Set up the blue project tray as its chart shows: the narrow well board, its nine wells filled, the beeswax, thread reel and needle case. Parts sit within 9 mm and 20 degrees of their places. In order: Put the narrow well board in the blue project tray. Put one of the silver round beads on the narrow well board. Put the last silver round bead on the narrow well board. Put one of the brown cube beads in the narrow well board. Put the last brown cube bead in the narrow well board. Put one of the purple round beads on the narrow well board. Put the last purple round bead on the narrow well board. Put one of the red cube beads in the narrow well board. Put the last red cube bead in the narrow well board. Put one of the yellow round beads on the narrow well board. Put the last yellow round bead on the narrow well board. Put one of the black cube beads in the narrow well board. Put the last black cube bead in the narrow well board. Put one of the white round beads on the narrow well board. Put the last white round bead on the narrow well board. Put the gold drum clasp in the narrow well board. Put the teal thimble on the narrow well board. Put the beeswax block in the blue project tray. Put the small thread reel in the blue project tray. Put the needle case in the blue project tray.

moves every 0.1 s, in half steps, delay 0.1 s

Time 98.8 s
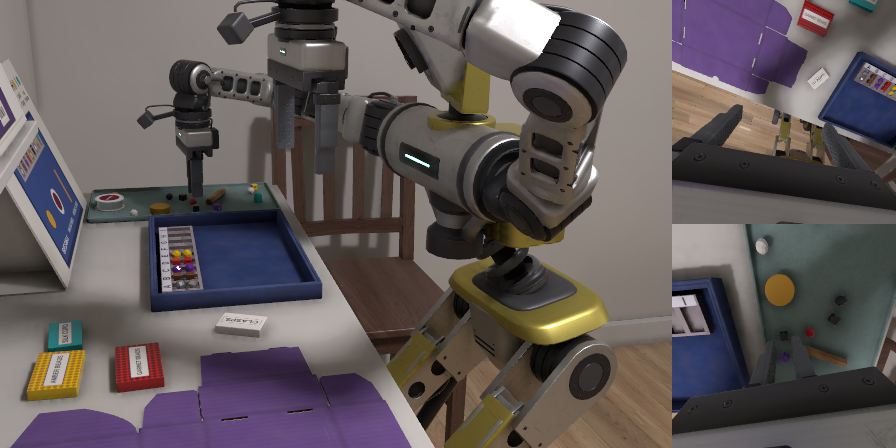C520 R435611591500600500464500593022e482572644 L490557452500600500461500592110e551527424

hold
hold
R500508500500506500500
R500516500500510500500
R500520500500508500500
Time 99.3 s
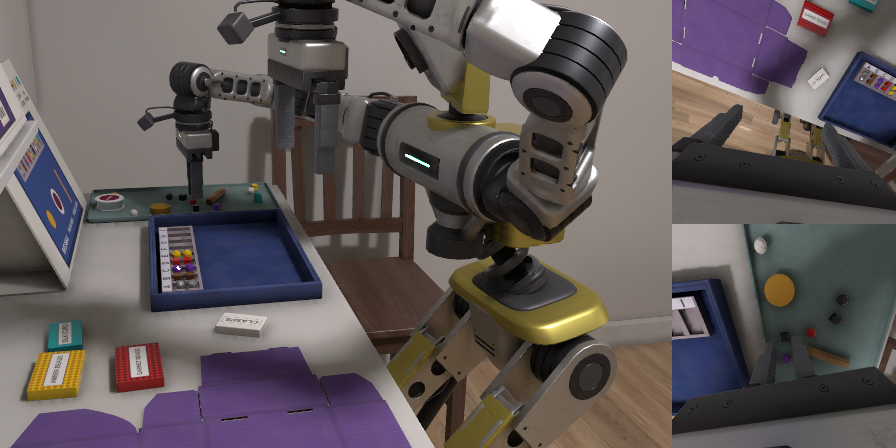C520 R435612591500600500466500594022e482572644 L490557452500600500462500592110e551527424

R500518500
R500518500
R500518500
hold
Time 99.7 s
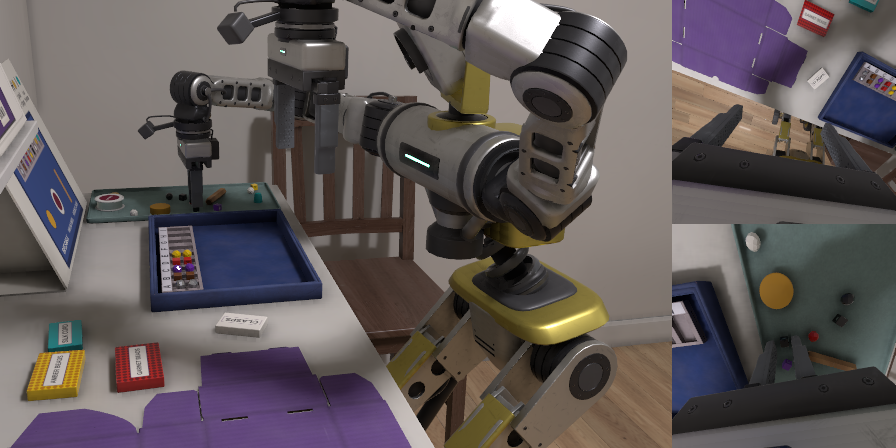C520 R435616591500600500469500595022e483573644 L490557452500600500462500592110e551527424

hold
R500500500
R500500500500502500478
hold
hold
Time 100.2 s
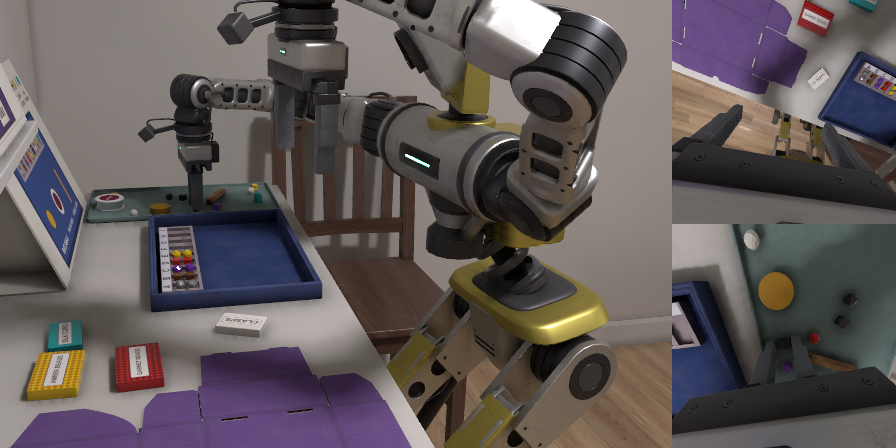C520 R435617591500600500469500595020e483573644 L490557452500600500462500592110e551527424

hold
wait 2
R500480500
R499458494
R501448469
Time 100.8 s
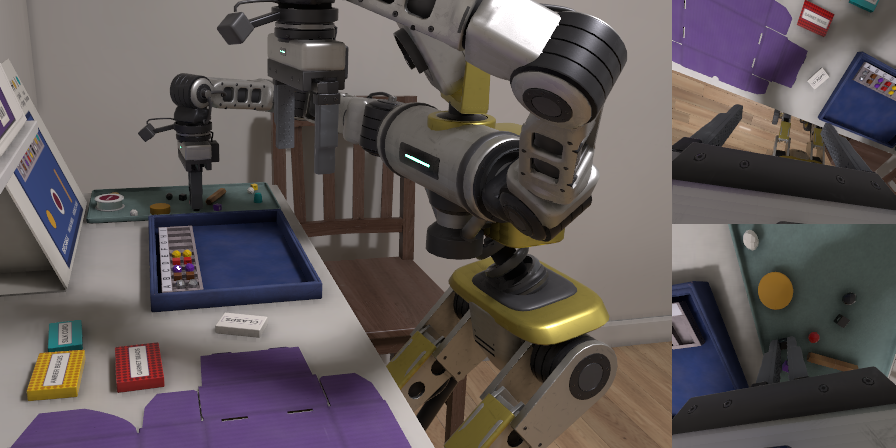C520 R435615591500600500469500595011e483573644 L490557452500600500462500592110e551527424

R500454443502502500500
R501472420502504500500e448478456
R502488408500504500500e446478449
R501496402498504500500e447476443
